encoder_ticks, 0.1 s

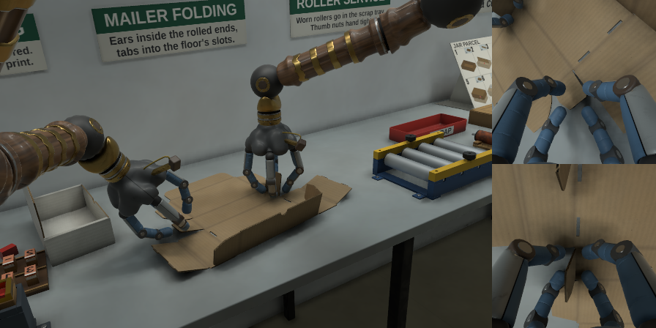R joints 25 58 -97 62 64 -70 -11, 738 -125 821, -1 0 -100, 57 82 -1, 42, tips 0 -31 179, 31 -1 179, 0 30 178, -31 0 179. L joints 56 45 -93 78 76 -61 26, 685 166 846, 10 -55 -83, -99 -17 0, 43, tips 0 32 179, 31 0 179, 0 -31 179, -31 0 179. Torso joints 528. Base. Camera -94 362 1283, 83 -41 -38, -47 -88 -8
2333,2707,942,2753,2774,1248,1919,42,0,-31,179,31,-1,179,0,30,178,-31,0,179,2690,2555,990,2939,2911,1352,2348,43,0,32,179,31,0,179,0,-31,179,-31,0,179,528,0,0,2048

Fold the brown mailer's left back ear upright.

2330,2698,937,2743,2764,1265,1921,45,0,-31,179,32,0,180,-1,32,180,-31,0,179,2650,2551,1007,2897,2913,1365,2335,44,0,32,179,31,0,179,0,-32,179,-32,0,179,527,0,0,2048
